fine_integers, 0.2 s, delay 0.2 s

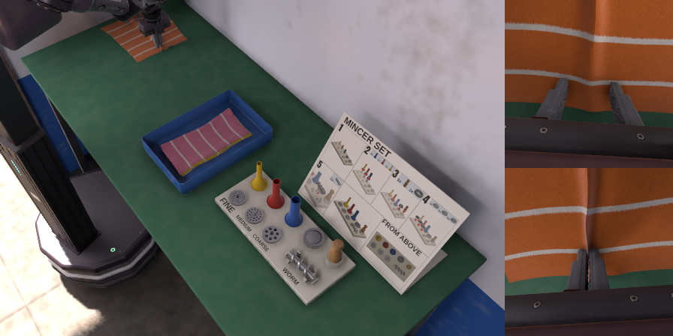R 532 0 14, 0 0 -100, 96 -29 0, 2. L 595 205 13, 0 0 -100, -96 28 0, 50. Base. Camera -481 -1227 1267, 48 36 -80, 60 -80 -1
53207,-6,1370,25192,18761,51,229,59547,20524,1346,-18775,25161,36,5001,0,0,0

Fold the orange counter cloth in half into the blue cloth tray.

53052,-77,1108,25200,18791,-38,65,59530,20518,1011,-18784,25175,48,4001,1,-6,3
